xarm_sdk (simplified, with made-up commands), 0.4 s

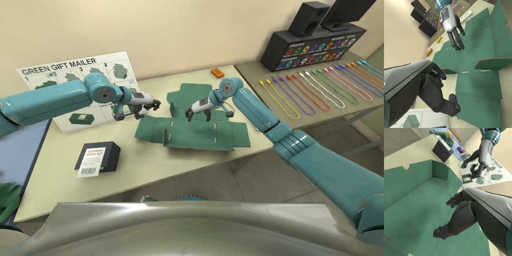R 506 -35 63, 6 0 -100, 6 100 0, 76, tips 15 5 126, 21 94 127, 4 97 125. L 501 195 110, 5 7 -100, -63 78 2, 30, tips 17 -16 107, 16 -78 108, 6 -44 74. Base. Head 0 57. Camera 132 0 564, 54 0 -84, 0 -100 0
right.set_servo_cartesian([506.2, -34.9, 63.2, 179.7, 3.5, 176.7])
right.set_gripper_position(669)
right.move_thumb(15.3, 5.0, 125.7)
right.move_index(21.0, 94.3, 127.1)
right.move_middle(3.8, 96.8, 125.4)
left.set_servo_cartesian([500.5, 194.7, 110.3, 178.7, 4.8, -141.3])
left.set_gripper_position(262)
left.move_thumb(16.9, -16.2, 107.0)
left.move_index(16.0, -77.8, 107.8)
left.move_middle(6.2, -43.7, 74.3)
base.move(0.0, 0.0, 0.0)
head.move(0.1, 57.3)

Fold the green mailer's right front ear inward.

right.set_servo_cartesian([486.4, -59.6, 118.0, 179.9, 1.5, 168.1])
right.set_gripper_position(781)
right.move_thumb(15.0, -5.1, 124.8)
right.move_index(21.0, 98.3, 125.1)
right.move_middle(3.8, 98.1, 125.4)
left.set_servo_cartesian([486.3, 100.3, 124.7, 181.0, 2.5, -134.6])
left.move_thumb(16.3, -15.9, 107.1)
left.move_middle(6.2, -43.7, 73.9)
base.move(-0.1, 0.1, 0.0)
